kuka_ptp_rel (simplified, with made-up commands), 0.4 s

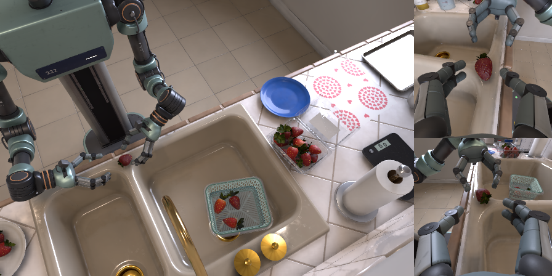R joints 9 9 109 80 -95 23, 450 -59 233, 3 94 -34, 100 -1 8, 70, tips 0 -44 146, 12 43 147, -12 43 147. L joints 4 1 122 58 -96 32, 447 43 229, 22 -84 -50, -98 -20 -9, 61, tips 0 39 145, 12 -38 146, -12 -39 147. Torso joints 682. Camera 957 64 1167, -41 23 -88, 47 88 1

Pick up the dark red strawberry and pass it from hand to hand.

R: PTP_REL {A1 -2.88, A2 -5.18, A3 2.15, A4 -6.22, A5 1.45, A6 -0.49}
R: GRIP(70.1)
L: PTP_REL {A1 6.32, A2 8.12, A3 -3.35, A4 10.63, A5 12.12, A6 20.56}
L: GRIP(61.0)
